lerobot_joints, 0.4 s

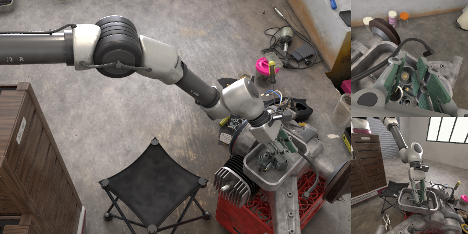R joints 78 91 50 -83 24 112, 334 -961 591, -28 -61 -74, -90 43 -1, 24. Camera -320 -636 1564, 63 1 -77, 0 -100 -1
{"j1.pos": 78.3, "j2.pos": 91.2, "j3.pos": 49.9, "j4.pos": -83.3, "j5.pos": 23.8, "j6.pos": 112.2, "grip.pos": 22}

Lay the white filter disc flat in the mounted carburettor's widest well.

{"j1.pos": 78.4, "j2.pos": 90.6, "j3.pos": 50.8, "j4.pos": -84.0, "j5.pos": 23.7, "j6.pos": 112.9, "grip.pos": 29}
